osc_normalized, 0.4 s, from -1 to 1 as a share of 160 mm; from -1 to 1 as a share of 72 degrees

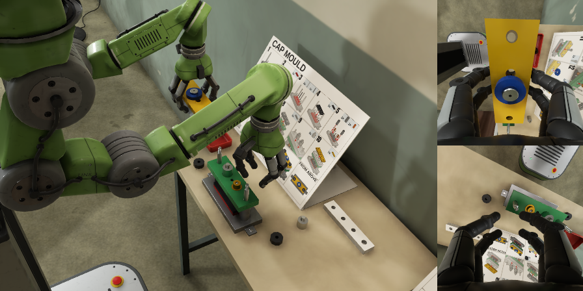R 470 -202 171, 0 0 -100, -39 92 0, 31, tips 18 -24 147, 18 23 147, -18 23 147, -18 -24 147. L 454 96 183, 0 0 -100, 100 -3 0, 49, tips 18 33 146, 18 -32 146, -18 -32 146, -18 33 146. Base. Camera 35 -767 920, 37 63 -68, 87 -48 2

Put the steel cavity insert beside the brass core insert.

[0.393, -0.408, -0.324, 0.002, 0.003, 0.007, 0.49, 0.000, 0.000, 0.000, 0.000, 0.000, 0.000, 0.000, 0.000, 0.000, 0.000, 0.000, 0.000, 0.004, -0.003, -0.001, 0.000, 0.000, 0.000, 0.46, 0.000, 0.000, 0.000, 0.000, 0.000, 0.000, 0.000, 0.000, 0.000, 0.000, 0.000, 0.000, 0.000, 0.000, 0.000]
